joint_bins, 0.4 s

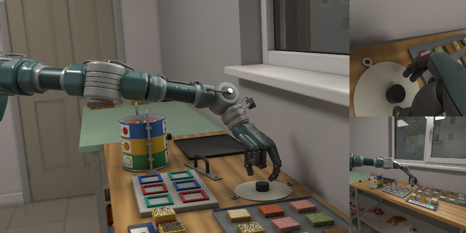R joints 78 78 -95 45 64 -61 73, 402 -797 891, 0 0 -100, -6 -100 0, 53, tips 15 13 124, 24 81 126, 6 81 125, -10 40 66, -21 39 60. Torso joints 682. Base. Camera -594 -1382 1272, 74 65 -18, 65 -76 -7

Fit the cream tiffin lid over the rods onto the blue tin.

116 122 127 119 134 137 134 112 128 132 128 128 123 128 128 123 128 128 128 128 128 128 128 128 128 128 128
